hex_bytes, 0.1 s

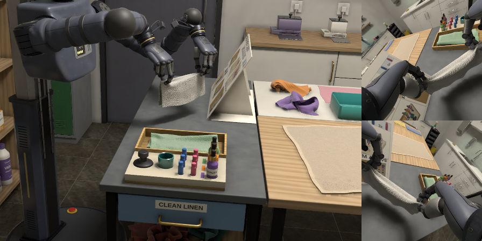R -40 511 1641, 7 99 8, 74 0 -67, 3, tips 14 41 122, 23 57 125, 6 60 125, -10 43 56, -22 42 51. L 97 512 1765, -7 100 -7, -61 1 79, 3, tips 19 -41 122, 23 -60 125, 6 -57 123, -11 -43 56, -22 -42 51. Base. Camera 689, 1 38 93, 100 -4 0

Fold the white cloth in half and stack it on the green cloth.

800800800800800800FFD800800800800800800800800800800800800800800800800800800800800800FFF80080080080080080080080080080080080080080080080080074B
